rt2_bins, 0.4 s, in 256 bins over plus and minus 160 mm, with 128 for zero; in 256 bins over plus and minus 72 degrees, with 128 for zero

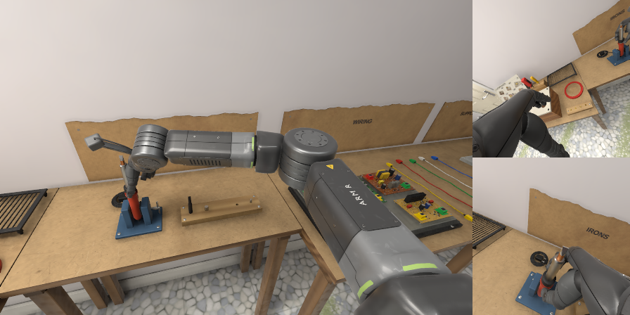R 643 -43 157, 8 35 -93, 97 -24 0, 35, tips 14 22 124, 24 71 125, 6 72 125, -10 41 59, -22 41 54. L 357 430 392, 0 0 -100, -100 0 0, 96, tips 15 12 123, 21 -106 124, 4 -106 125, -13 -107 122, -28 -104 102. Base. Head -31 28. Camera 122 -45 559, 71 -45 -54, -51 -86 5

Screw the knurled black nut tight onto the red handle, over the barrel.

0 129 127 129 128 128 182 163 128 128 128 128 128 128 129 128 128 128 128 129 128 128 129 128 128 128 128 128 128 0 128 128 128 128 128 128 128 128 128 128 128 128 128 128 128 128 128 128 128 128
